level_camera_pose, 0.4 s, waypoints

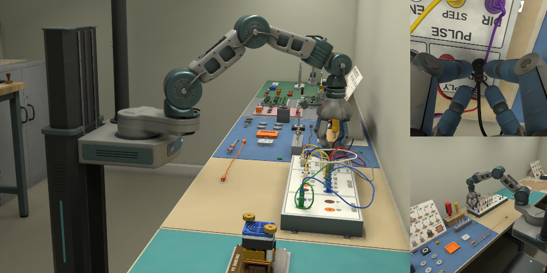R 408 435 1605, 0 100 0, 75 0 66, 29, tips 0 -24 157, 24 0 158, 0 25 158, -25 0 158. Base. Camera 525, 0 24 97, 100 -1 0
R602609651500600500575500566029t500500500i500500500m500500500r500500500 B500500500

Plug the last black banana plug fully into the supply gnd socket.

R602609651500600500575500566018t500505500i495500500m500493500r506500500
